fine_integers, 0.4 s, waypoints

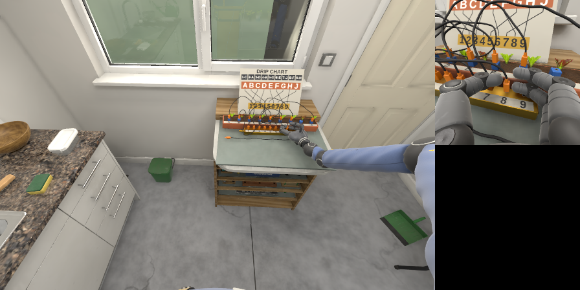R 1071 -440 911, 96 20 -18, 20 -98 -5, 17, tips 0 -21 158, 15 19 160, -15 20 160. Base. Camera 138 -7 1711, 68 2 -73, 2 -100 -1
107113,-44034,91075,-22861,-1764,-18955,1721,0,-2057,15844,1517,1875,16028,-1517,1953,16001,0,0,0

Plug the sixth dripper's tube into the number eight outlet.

107186,-43991,90986,-22865,-1758,-18950,1243,0,-1747,15843,1517,1525,16028,-1517,1567,15993,-5,-1,0
